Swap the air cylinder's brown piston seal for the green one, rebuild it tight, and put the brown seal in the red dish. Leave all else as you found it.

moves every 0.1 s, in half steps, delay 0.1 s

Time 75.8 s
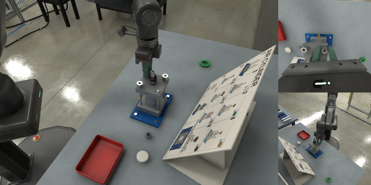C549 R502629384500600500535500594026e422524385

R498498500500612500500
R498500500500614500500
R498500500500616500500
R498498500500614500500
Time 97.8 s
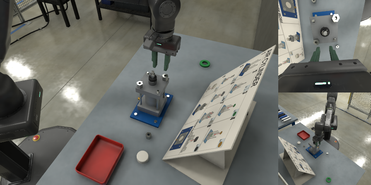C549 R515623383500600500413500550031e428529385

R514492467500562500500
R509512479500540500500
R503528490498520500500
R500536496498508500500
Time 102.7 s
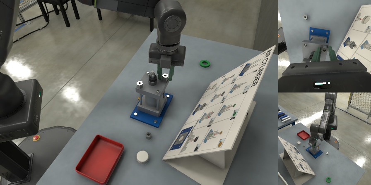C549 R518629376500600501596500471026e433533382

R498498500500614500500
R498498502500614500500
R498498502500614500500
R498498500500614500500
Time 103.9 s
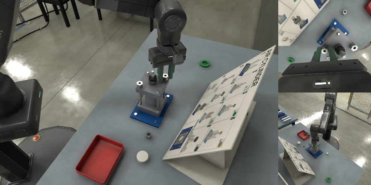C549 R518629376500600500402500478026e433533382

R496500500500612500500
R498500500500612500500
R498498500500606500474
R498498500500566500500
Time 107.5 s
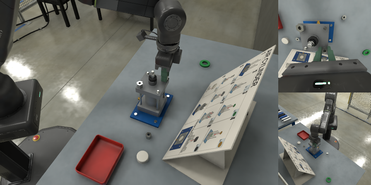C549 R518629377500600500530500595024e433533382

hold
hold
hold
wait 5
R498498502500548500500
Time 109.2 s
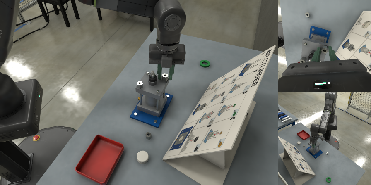C549 R518629377500600500598500481026e433533382

R498498500500614500500
R498498500500614500500
R498498500500614500500
R498498500500614500500
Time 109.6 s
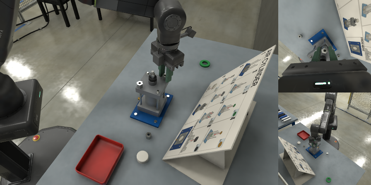C549 R518629377500600500549500413026e433533382

R498498500500614500500
R498500500500614498500
R498500500500614498500
R498498500502614500500
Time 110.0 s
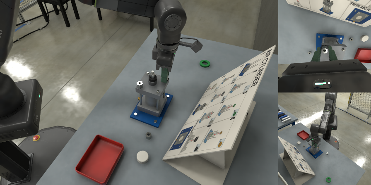C549 R518629377500600500464500407026e433533382

R498498500502614500500
R498498500500614500500
R498498500500612500500
R498498500500612500500
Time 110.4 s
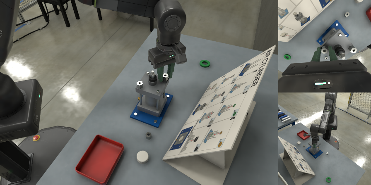C549 R518629377500600500405500468026e433533382

R498498500500614500500
R498498500500614500500
R498498500500606500474
R498498500500566500500
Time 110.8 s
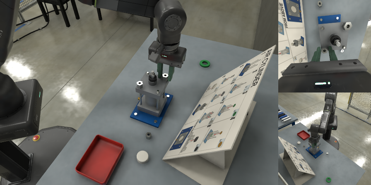C549 R518629377500600500414500551026e433533382

R498500500500522498500
hold
R496498500500500500500
hold
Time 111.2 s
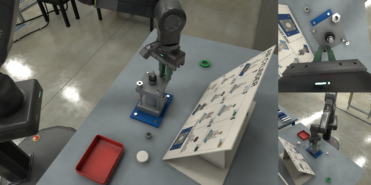C549 R518629377500600500432500574018e433533382

R496498500500492500500
R496498500500452500500
R496498500500408500500
R496498500500388500500
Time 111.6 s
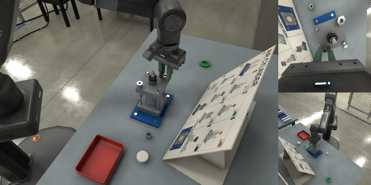C549 R518629377500600500416500555018e433533382

R496498500500384500500
R496498500500384500500
R496498500500384500500
R496498500500384500500
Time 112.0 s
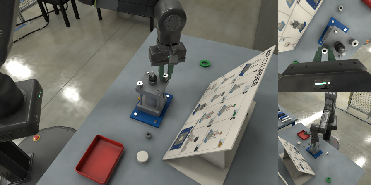C549 R518629377500600500404500471018e433533382

R496498500500386500500
R496498500500386500500
R496498500500384500500
R496498500500384500500
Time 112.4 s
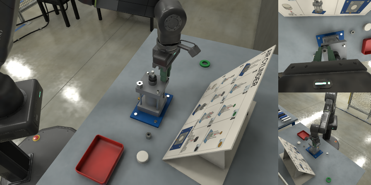C549 R518629377500600500460500408018e433533382

R496498500500384500500
R496498500500384500500
R496498500500384500500
R496498500500384500500
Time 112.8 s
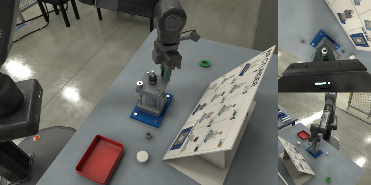C549 R518629377500600500544500410018e433533382

R496498500500384500500
R496498500500384500500
R496498500500384500500
R496498500500384500500
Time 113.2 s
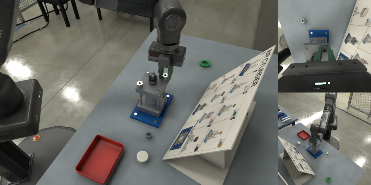C549 R518629377500600500597500477018e433533382

R496498500500386500500
R496498500500386500500
R496498500500384500500
R496498500500384500500
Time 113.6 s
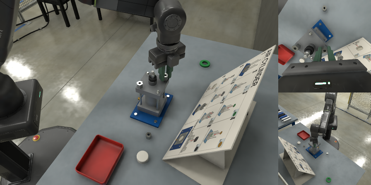C549 R518629377500600500581500559018e433533382

R496498500500392500515
R496498500500432500508
R496498500500476500500
hold
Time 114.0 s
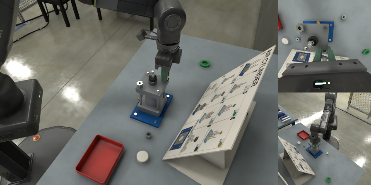C549 R518629377500600500531500595019e433533382

R498498500
hold
R500498500500508500500
R498498500500548500500
R498498500500590500500
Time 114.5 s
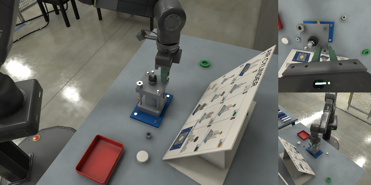C549 R518628377500600500533500594026e433533382

R498498500500610500500
R498498500500614500500
R498500500500614500500
R498500500500614500500
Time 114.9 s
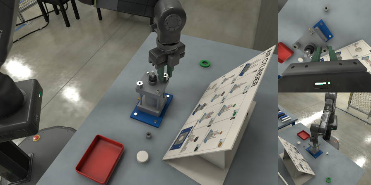C549 R518628377500600500589500545026e433533382

R498498500500614500500
R498498500500614500500
R498498500500614500500
R498498500500614500500
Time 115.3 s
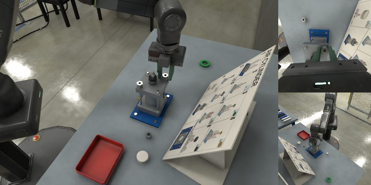C549 R518629377500600500592500460026e433533382

R498498500500614500500
R498498500500614500500
R498498500500614500500
R498498500500614500500
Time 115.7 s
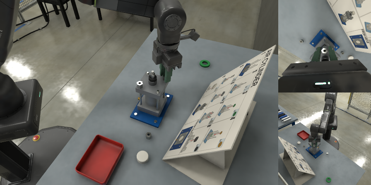C549 R518628377500600500529500404026e433533382

R498498500500614500500
R498500500500614500500
R498500500500614500500
R498498500500614500500
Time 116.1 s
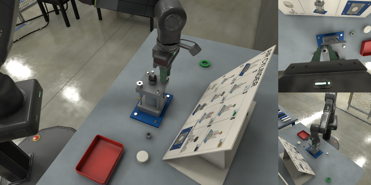C549 R518629377500600500445500417026e433533382

R496498500500614498500
R496498500500614498500
R498498500500612500500
R500498500500612500500
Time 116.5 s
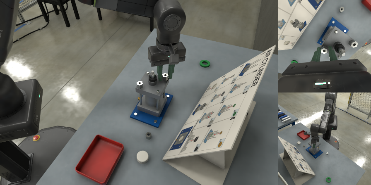C549 R518629377500600500401500489026e432533382

R498498500500614500500
R498498500500606500474
R498498500500566498500
hold
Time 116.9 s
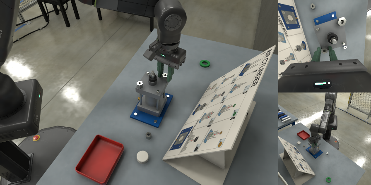C549 R518628377500600500425500567026e433533382

R498498500500504500500
hold
hold
hold
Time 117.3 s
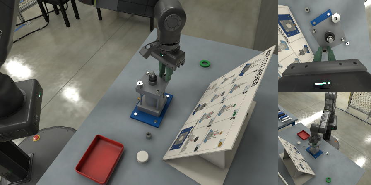C549 R518629377500600500433500574018e433533382

hold
R498498500500450500500
R498498500500402500500
R498498500500388500500
R498498500500386500500
